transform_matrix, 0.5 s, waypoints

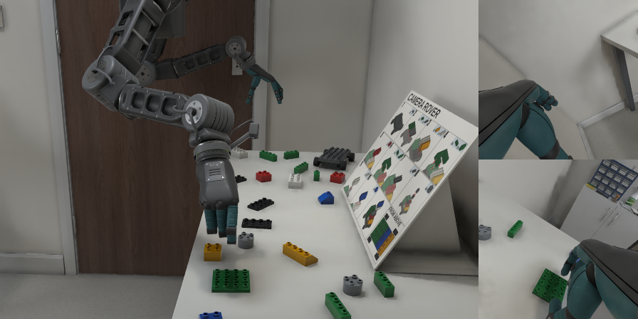R 197 -819 67, 14 1 -99, -1 -100 -1, 24, tips 16 19 107, 17 74 107, 6 44 73, -9 40 66. L 361 232 120, 1 0 -100, -100 0 -1, 96, tips 15 12 123, 21 -106 124, 4 -106 125, -13 -107 122. Base. Camera 158 -1616 449, 6 96 -29, 100 -6 1
right matrix: 0.990 -0.007 0.139 0.197 -0.009 -1.000 0.012 -0.819 0.139 -0.013 -0.990 0.067; gripper: 0.024; thumb: 0.016 0.019 0.107; index: 0.017 0.074 0.107; middle: 0.006 0.044 0.073; ring: -0.009 0.040 0.066
left matrix: 0.003 -1.000 0.007 0.361 -1.000 -0.003 0.003 0.232 -0.003 -0.007 -1.000 0.120; gripper: 0.096; thumb: 0.015 0.012 0.123; index: 0.021 -0.106 0.124; middle: 0.004 -0.106 0.125; ring: -0.013 -0.107 0.122
base: 0.000 0.000 0.000

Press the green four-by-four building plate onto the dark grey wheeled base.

right matrix: 0.986 -0.044 0.161 0.188 -0.046 -0.999 0.004 -0.842 0.160 -0.011 -0.987 0.055; gripper: 0.028; thumb: 0.016 0.017 0.106; index: 0.016 0.077 0.108; middle: 0.006 0.044 0.075; ring: -0.010 0.040 0.066
left matrix: 0.003 -1.000 0.006 0.361 -1.000 -0.003 0.003 0.232 -0.003 -0.006 -1.000 0.120
